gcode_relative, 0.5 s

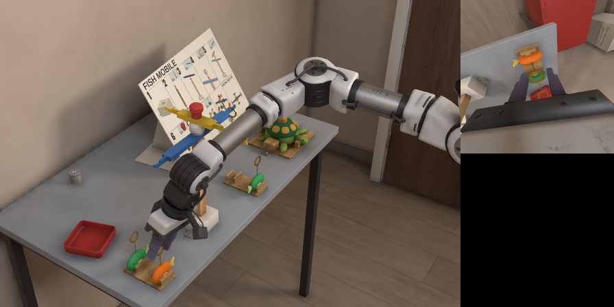R 829 296 100, 32 12 -94, 18 97 18, 38. Base. Camera 284 1144 1040, 33 -75 -57, -92 -40 0

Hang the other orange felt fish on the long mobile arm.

G91 G1 X-1.3 Y0.0 Z23.8 A0.0 B0.0 C-0.5 S24.1
